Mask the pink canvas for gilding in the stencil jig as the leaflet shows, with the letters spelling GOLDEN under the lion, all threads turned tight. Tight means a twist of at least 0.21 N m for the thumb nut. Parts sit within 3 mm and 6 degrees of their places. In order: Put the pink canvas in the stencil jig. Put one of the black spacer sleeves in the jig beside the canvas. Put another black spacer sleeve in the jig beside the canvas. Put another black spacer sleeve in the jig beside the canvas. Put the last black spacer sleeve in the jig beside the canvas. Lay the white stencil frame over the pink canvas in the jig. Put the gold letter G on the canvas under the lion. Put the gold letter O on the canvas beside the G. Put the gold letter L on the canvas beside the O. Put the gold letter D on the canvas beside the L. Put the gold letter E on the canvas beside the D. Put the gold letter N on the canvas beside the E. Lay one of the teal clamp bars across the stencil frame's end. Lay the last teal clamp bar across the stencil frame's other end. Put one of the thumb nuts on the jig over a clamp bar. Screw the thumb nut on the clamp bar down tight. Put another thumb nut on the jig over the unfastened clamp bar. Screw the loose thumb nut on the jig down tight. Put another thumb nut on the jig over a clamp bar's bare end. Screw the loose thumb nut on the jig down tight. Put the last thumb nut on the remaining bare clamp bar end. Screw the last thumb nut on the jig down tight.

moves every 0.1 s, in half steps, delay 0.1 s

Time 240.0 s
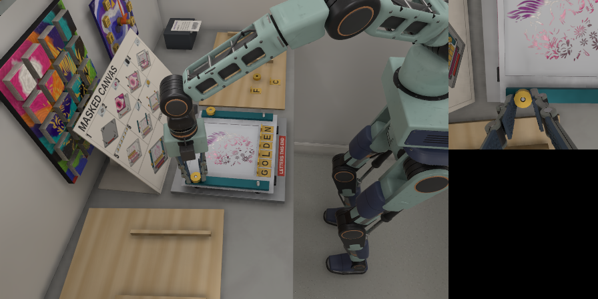C552 R470683371501600499599499512027e548576384

hold
hold
hold
R500500500500514500500
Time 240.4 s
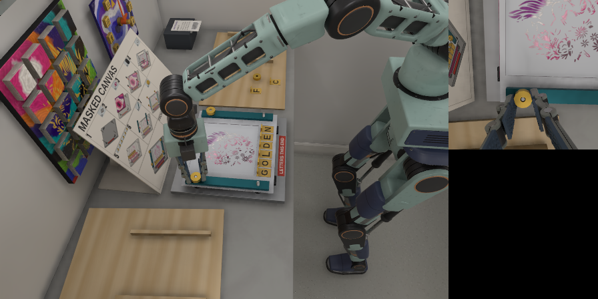C552 R470683371501600499599499515027e548576384

R500500500500528500500
R500500500500522500500
hold
hold
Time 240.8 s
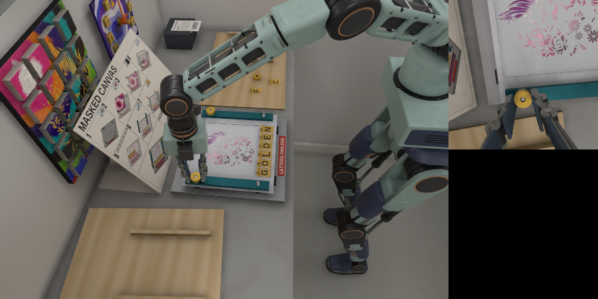C552 R470683371501600499600499503027e548576384

R500500500500512500500
R500500500500520500500
R500500500500516500500
hold
